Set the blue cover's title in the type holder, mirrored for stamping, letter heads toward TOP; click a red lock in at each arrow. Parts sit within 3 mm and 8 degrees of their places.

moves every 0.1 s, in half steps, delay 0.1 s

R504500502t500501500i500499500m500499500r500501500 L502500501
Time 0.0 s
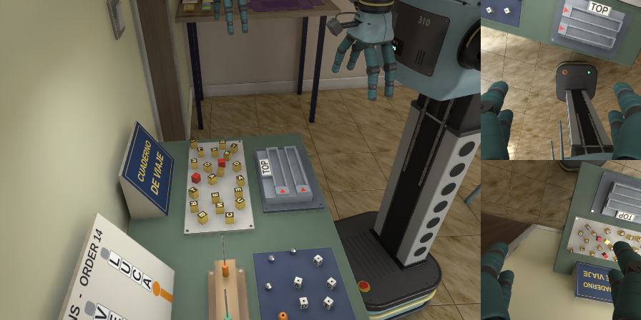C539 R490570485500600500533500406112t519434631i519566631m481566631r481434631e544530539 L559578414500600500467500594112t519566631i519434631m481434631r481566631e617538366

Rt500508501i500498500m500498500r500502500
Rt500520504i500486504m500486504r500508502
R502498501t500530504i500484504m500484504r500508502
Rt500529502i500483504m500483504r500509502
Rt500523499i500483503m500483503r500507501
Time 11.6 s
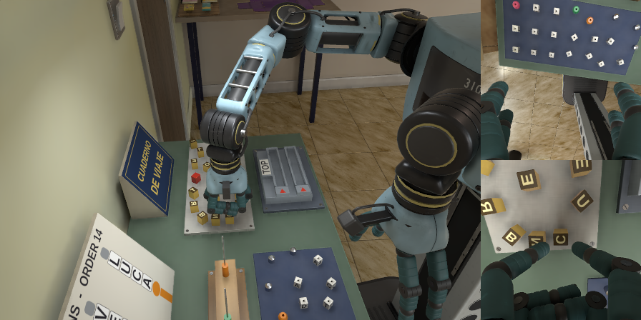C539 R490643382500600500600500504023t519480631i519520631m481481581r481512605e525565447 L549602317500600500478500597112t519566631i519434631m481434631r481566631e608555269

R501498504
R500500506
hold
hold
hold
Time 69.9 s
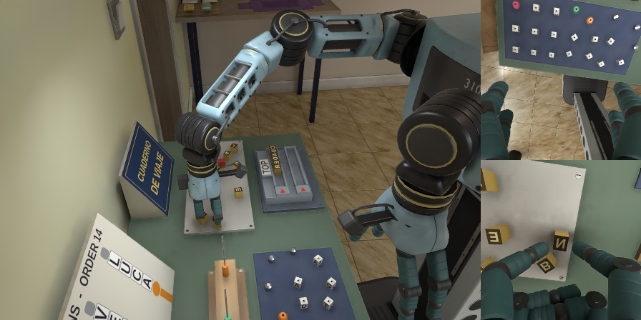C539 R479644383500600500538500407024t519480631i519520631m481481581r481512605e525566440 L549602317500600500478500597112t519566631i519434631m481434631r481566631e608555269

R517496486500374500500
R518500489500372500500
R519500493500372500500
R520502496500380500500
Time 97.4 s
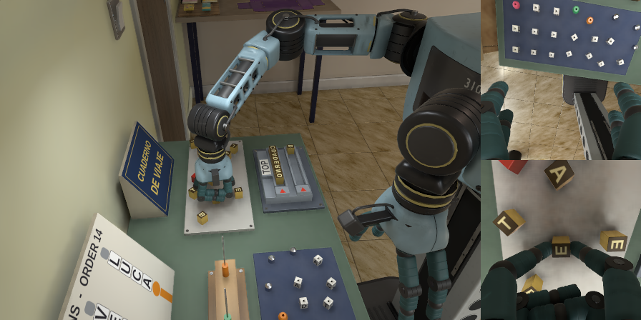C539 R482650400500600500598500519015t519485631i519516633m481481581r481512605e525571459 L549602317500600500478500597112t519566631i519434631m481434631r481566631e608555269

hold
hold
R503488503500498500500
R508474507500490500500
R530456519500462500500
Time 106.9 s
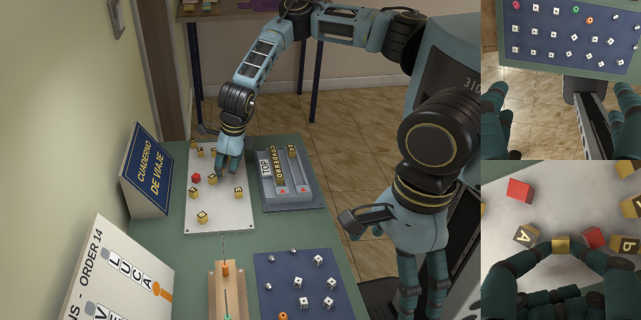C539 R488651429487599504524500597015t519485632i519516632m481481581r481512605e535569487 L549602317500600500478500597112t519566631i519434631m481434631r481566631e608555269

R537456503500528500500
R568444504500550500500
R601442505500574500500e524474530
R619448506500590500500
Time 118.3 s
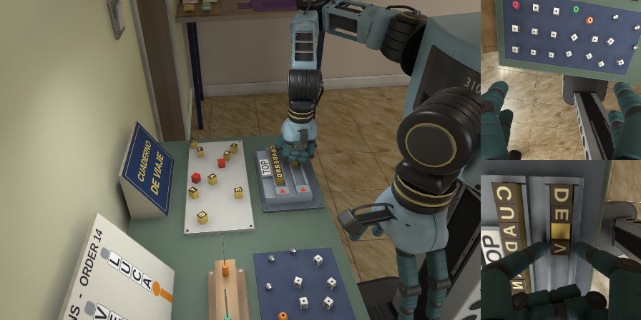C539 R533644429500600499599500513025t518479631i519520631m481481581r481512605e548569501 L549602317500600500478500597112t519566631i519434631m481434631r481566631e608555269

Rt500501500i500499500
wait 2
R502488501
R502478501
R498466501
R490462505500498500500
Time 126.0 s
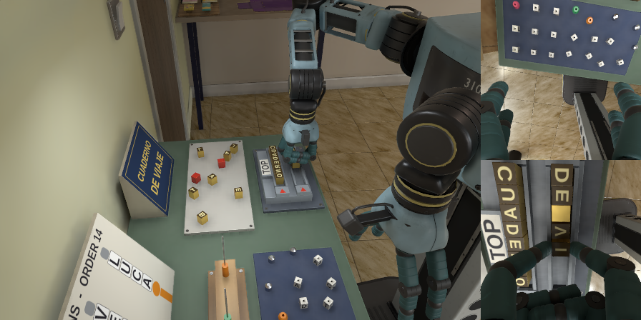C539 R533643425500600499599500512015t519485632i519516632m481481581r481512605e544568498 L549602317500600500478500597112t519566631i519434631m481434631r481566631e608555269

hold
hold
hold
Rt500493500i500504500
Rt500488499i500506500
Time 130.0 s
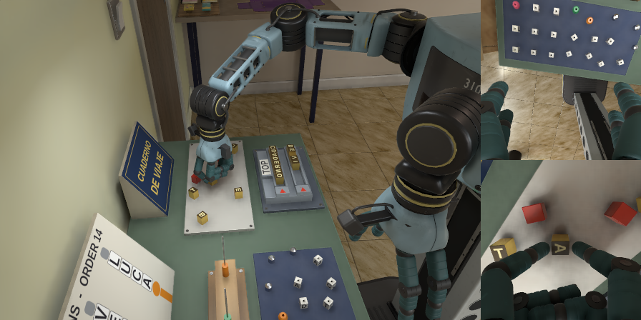C539 R481650418500600500570500571024t519480631i519520631m481481581r481512605e529572474 L549602317500600500478500597112t519566631i519434631m481434631r481566631e608555269

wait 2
Rt500504500i500495499
hold
Ri500496500
Rt500502500
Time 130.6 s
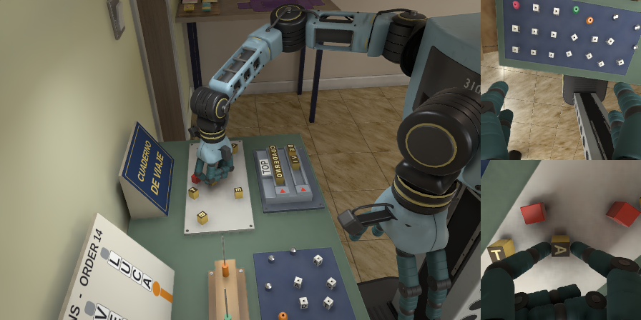C539 R481650418500600500570500571017t518484631i519517631m481481581r481512605e529572474 L549602317500600500478500597112t519566631i519434631m481434631r481566631e608555269

Rt500503500i500496500
Rt500504500i500495499
Rt500505500i500494499
Ri500493498
Rt500505498i500492497
Ri500491497
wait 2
R504488501500498500500
R510474503500492500500e501484502
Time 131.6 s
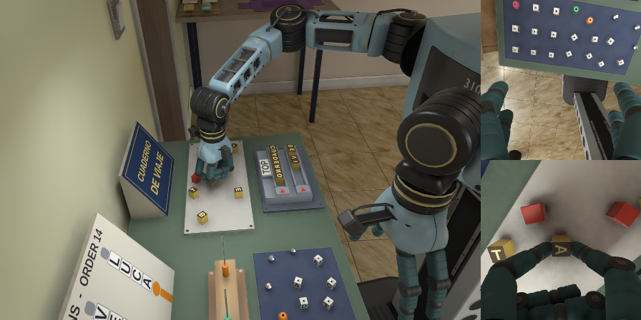C539 R481650418500600500570500571015t518485631i519516632m481481581r481512605e529572474 L549602317500600500478500597112t519566631i519434631m481434631r481566631e608555269

R533456508500466500500e508472521
R561444514500434500500
R587442522500400500500
R603448527500380500500
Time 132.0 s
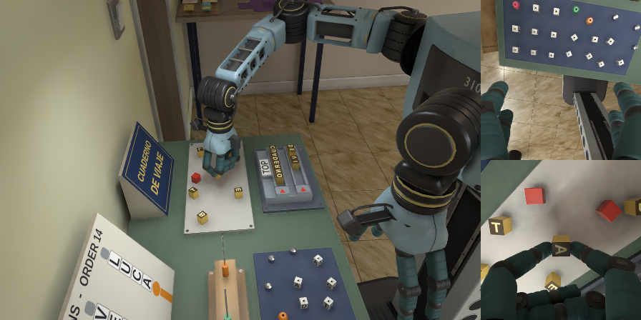C539 R489641420500600500544500590015t518485631i519516632m481481581r481512605e532567481 L549602317500600500478500597112t519566631i519434631m481434631r481566631e608554269

R608466528501368498500
R607482528501366498500
R603494527501364498500
R599498525501364498500e539498545
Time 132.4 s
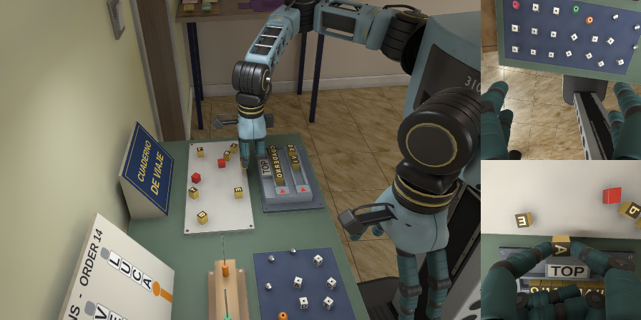C539 R507637425499600500466500594015t518485631i519516632m481481581r481512605e540566493 L549602317500600500478500597112t519566631i519434631m481434631r481566631e608554269

R597500525501364498500
R594500522501366498500
R589500518501366498500
R581502514501374498500
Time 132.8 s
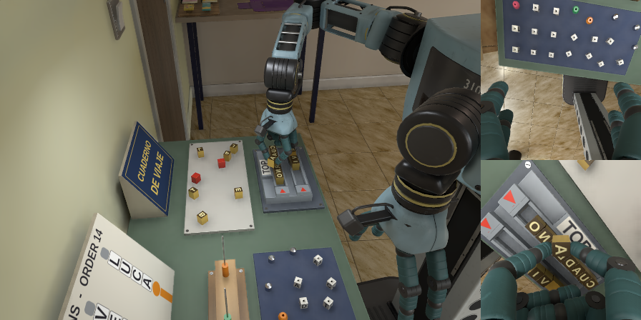C539 R524637428499600500409500541015t518485631i519516632m481481581r481512605e547567500 L549602317500600500478500597112t519566631i519434631m481434631r481566631e608555269

R564504509502400499500
R544504505502432499500
R522504502501464498500
R510502501
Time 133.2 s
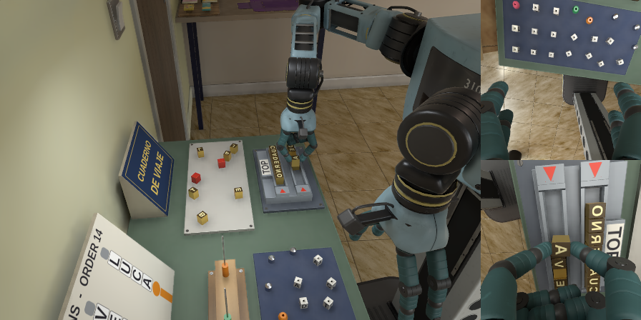C539 R532638430499600500400499493015t518485631i519516632m481481581r481512605e549568503 L549602317500600500478500597112t519566631i519434631m481434631r481566631e608555269

Re499494498
hold
hold
hold
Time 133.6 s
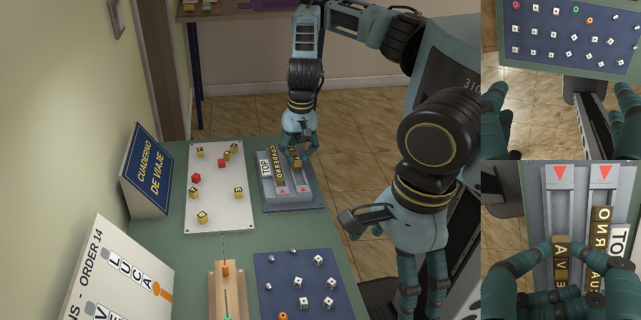C539 R532638430500600500400500491015t518485631i519516632m481481581r481512605e549567503 L549602317500600500478500597112t519566631i519434631m481434631r481566631e608555269

R502506501
R501514502
R503522505
R503524505
R503524505
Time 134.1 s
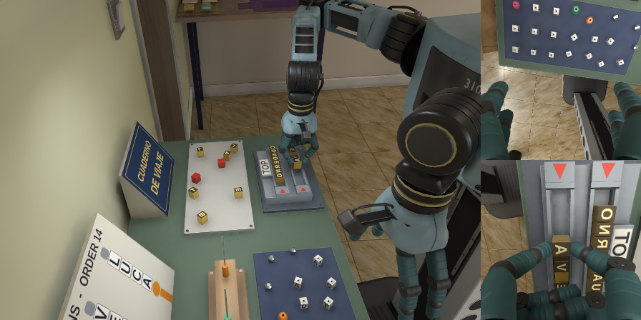C539 R532641430500600500400500491015t518485631i519516632m481481581r481512605e549568503 L549602317500600500478500597112t519566631i519434631m481434631r481566631e608555269

R501520502
R502514501
hold
hold
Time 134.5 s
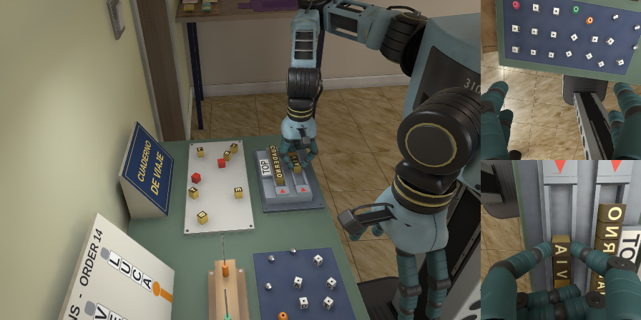C539 R533644430500600500400500491015t518485631i519516632m481481581r481512605e549569502 L549602317500600500478500597112t519566631i519434631m481434631r481566631e608555269

hold
Rt500493500i500504500
Rt500488499i500507500
Rt500486498i500509499
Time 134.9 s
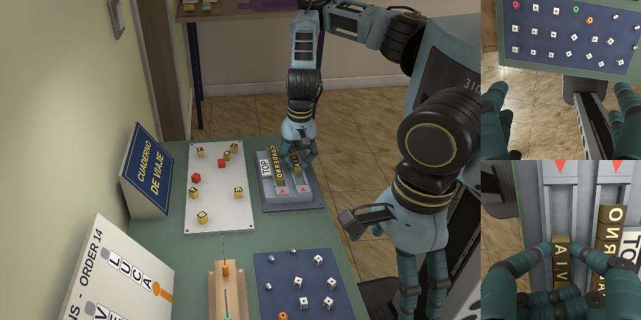C539 R533644430500600500400500491020t518482631i519517632m481481581r481512605e549569502 L549602317500600500478500597112t519566631i519434631m481434631r481566631e608555269

Rt500495500i500504500
Rt500504500i500499499
Rt500507501i500497500
Rt500506500i500497500
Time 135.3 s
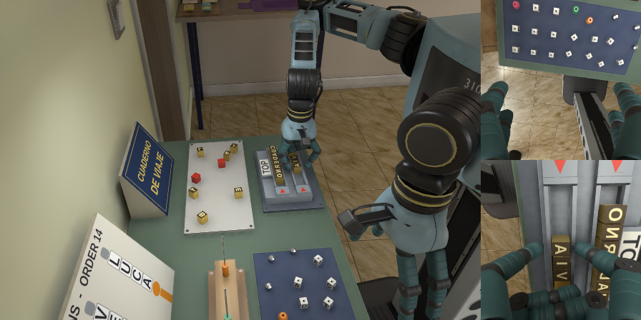C539 R533644430500600500400500491030t519476631i519522631m481481581r481512605e549569502 L549602317500600500478500597112t519566631i519434631m481434631r481566631e608555269

hold
hold
hold
R502490501
R501478502
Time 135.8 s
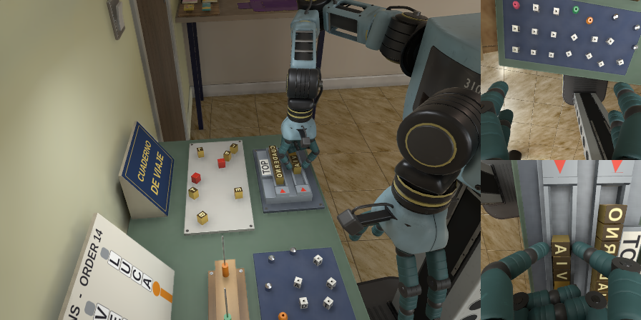C539 R533644430500600500400500491024t519480631i519520631m481481581r481512605e549569502 L549602317500600500478500597112t519566631i519434631m481434631r481566631e608555269

R499466502500504500500
R496462507500512500500
R479470521501542498500
R462482537500576494500
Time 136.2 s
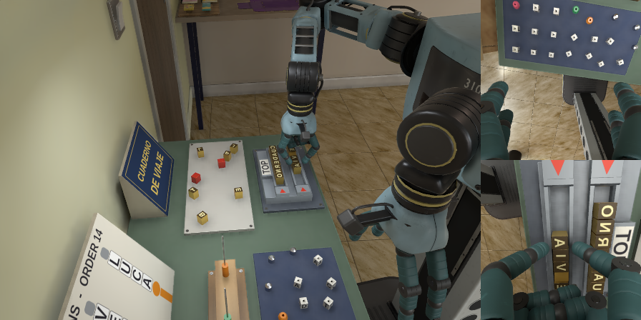C539 R532638431500600500400500496024t519480631i519520631m481481581r481512605e551568504 L549602317500600500478500597112t519566631i519434631m481434631r481566631e608555269

R443492550498608491500
R433498557497626491500e528504519
R426500559496634493500e525500516
R423500556493638494500
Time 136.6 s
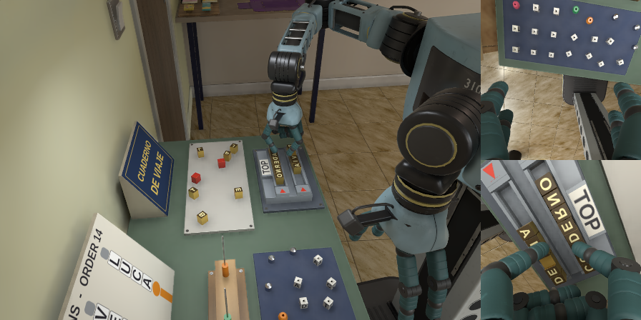C539 R522637439505600497418506556024t519480631i519520631m481481581r481512605e556569508 L549602317500600500478500597112t519566631i519434631m481434631r481566631e608555269

R422502552493638496500
R418504551492638498500
R415520548492636500500
R416534544493630502500
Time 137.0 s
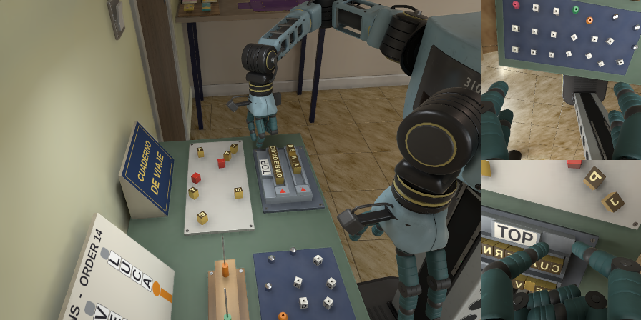C539 R507638448503599489487512598024t519480631i519520631m481481581r481512605e558570509 L549602317500600500478500597112t519566631i519434631m481434631r481566631e608555269

R431540534494602505500
R453536524496570505500
R478522512499536504500
R493510504
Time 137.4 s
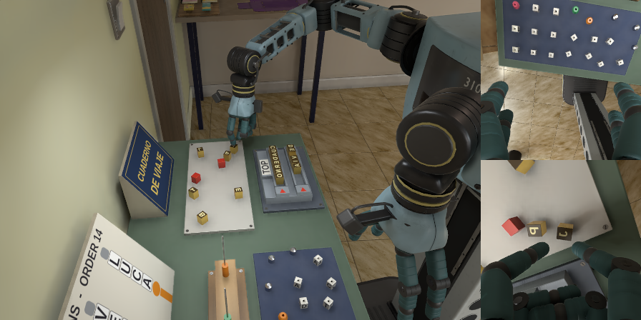C539 R496644454494599486544515589024t519480631i519520631m481481581r481512605e557571508 L549602318500600500478500597112t519566631i519434631m481434631r481566631e608555269

hold
hold
hold
hold
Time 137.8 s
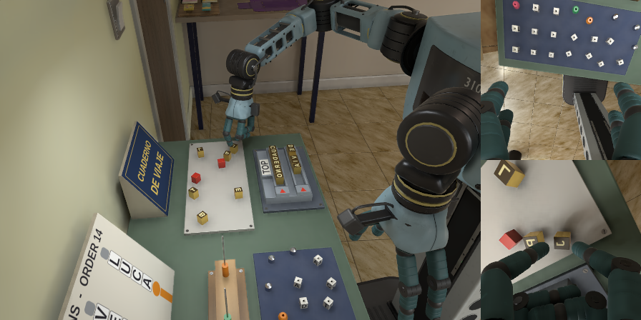C539 R495645454493599487546515587024t519480631i519520631m481481581r481512605e557571508 L549602317500600500478500597112t519566631i519434631m481434631r481566631e608555269

R502510499
R504522499
R504528499e491500495
R502526499e492500498
Re494498498
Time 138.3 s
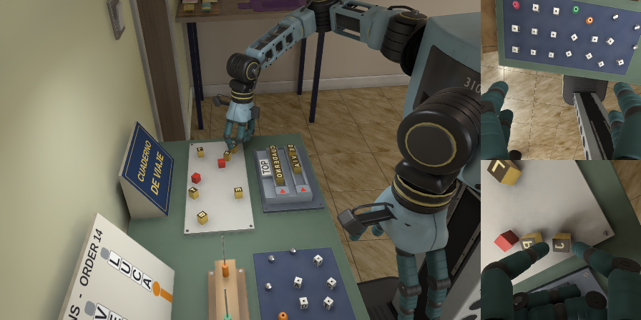C539 R495648454493599487546515587024t519480631i519520631m481481581r481512605e556572508 L549601317500600500478500597112t519566631i519434631m481434631r481566631e608554269

hold
R502500501
hold
hold
Rt500505500i500495500
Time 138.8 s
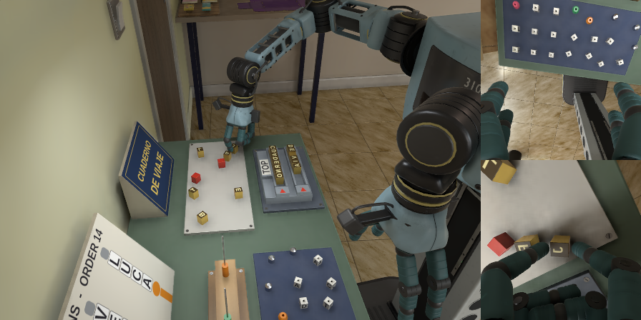C539 R495650454493599486546515587024t519480631i519520631m481481581r481512605e556572507 L549602317500600500478500597112t519566631i519434631m481434631r481566631e608555269

hold
Ri500496500
hold
Rt500503500i500496499
Rt500504500i500495498
Rt500505500i500493498
Rt500506499i500492497
Ri500491497
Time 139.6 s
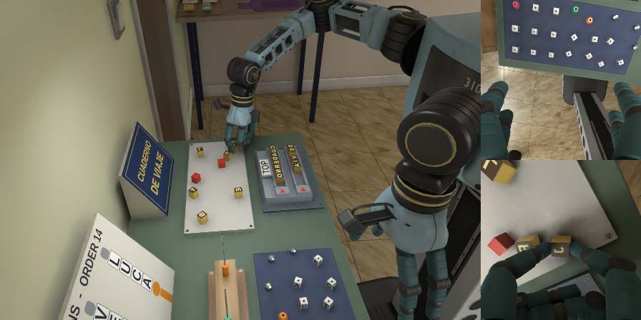C539 R495650454493599487546515587015t518485632i519516631m481481581r481512605e556572507 L549602317500600500478500597112t519566631i519434631m481434631r481566631e608555269

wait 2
R514488489500510500500
R526476475500524500500
R551456447501550498500
R575444424502572499500
R591440406503588497500
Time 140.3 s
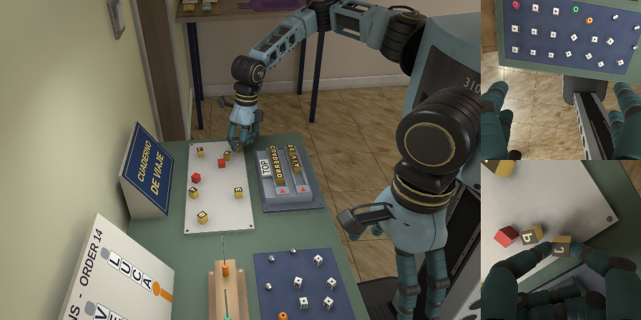C539 R500645448491599488562515577015t518485632i519516631m481481581r481512605e557571508 L549602318500600500478500597112t519566631i519434631m481434631r481566631e608555269

R594448401503596497500e464478475
R596466401502596494500
R596484403502588494500
R599496406499564496500
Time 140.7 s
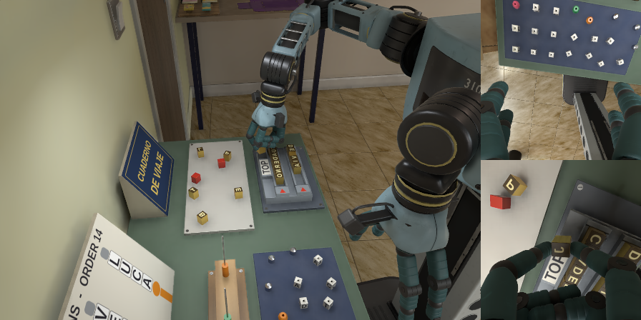C539 R516637432488599496594513533015t518485632i519516631m481481581r481512605e549567502 L549602317500600500478500597112t519566631i519434631m481434631r481566631e608555269

R597502414499540498500
R580504434499518498500
R557504456
R532502476
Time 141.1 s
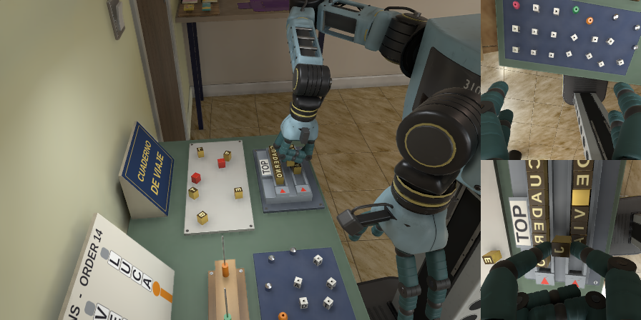C539 R531637418488599499599512509015t518485632i519516631m481481581r481512605e539566492 L549602317500600500478500597112t519566631i519434631m481434631r481566631e608555269

hold
hold
hold
hold
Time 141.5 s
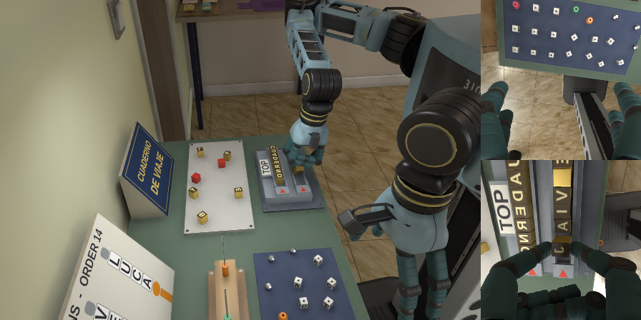C539 R534638416489599499599511509015t518485632i519516631m481481581r481512605e539566491 L549602317500600500478500597112t519566631i519434631m481434631r481566631e608555269

R500506500499500502500
R500514500
R499520502
R501524504
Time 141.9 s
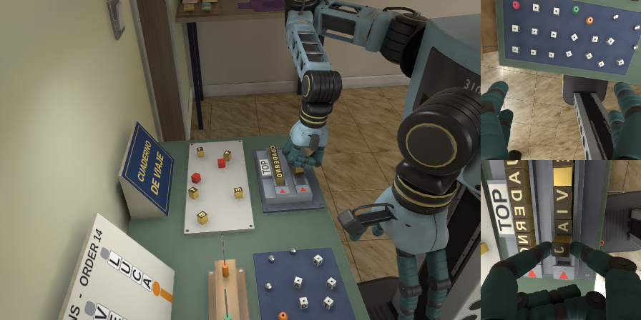C539 R534640416488599499599512509015t518485632i519516631m481481581r481512605e538567491 L549602317500600500478500597112t519566631i519434631m481434631r481566631e608555269

R501522504501500502500
R503520503
hold
hold
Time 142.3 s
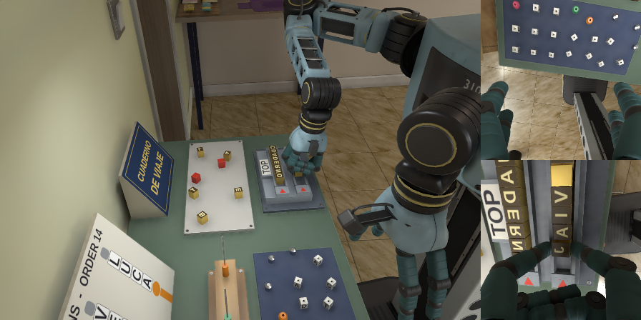C539 R534643416488599499599512509015t518485632i519516631m481481581r481512605e538569490 L549602317500600500478500597112t519566631i519434631m481434631r481566631e608555269

Rt500500499i500499500
Rt500500497i500498499
Ri500497499
Rt500495498i500502499
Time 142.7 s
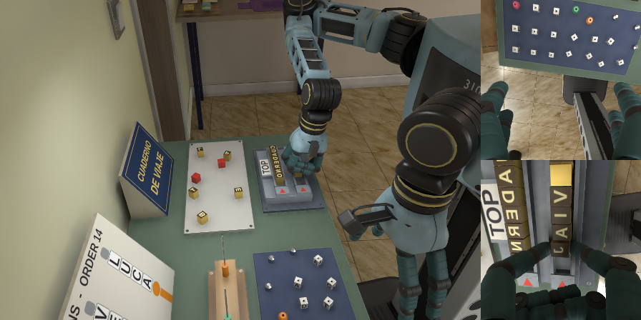C539 R534643416488599499599512509017t519483630i519516631m481481581r481512605e538569490 L549602317500600500478500597112t519566631i519434631m481434631r481566631e608555269

Rt500491500i500504500
Rt500489502i500507500
Rt500497502i500504500
R501500502t500503501i500501500
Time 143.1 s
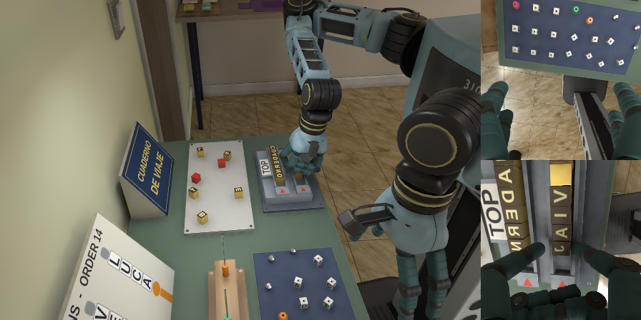C539 R534643416487599499599513509032t519474631i519522631m481481581r481512605e538569490 L549602317500600500478500597112t519566631i519434631m481434631r481566631e608555269

Rt500506500i500498500
R502500501
hold
Rt500501499
hold
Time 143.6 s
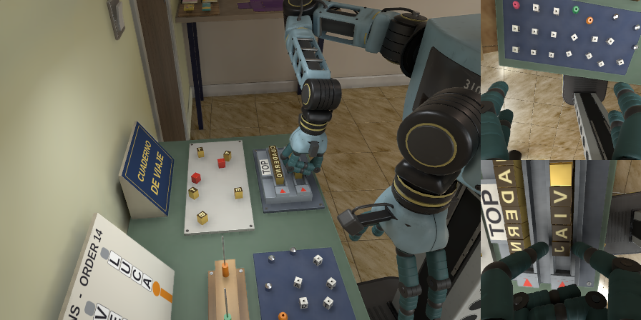C539 R534644416487599499599513509023t519480631i519520631m481481581r481512605e538569490 L549602317500600500478500597112t519566631i519434631m481434631r481566631e608555269

Rt500501500
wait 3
R502490501
R502478501e501484502
R498466501
R488462498501500498500
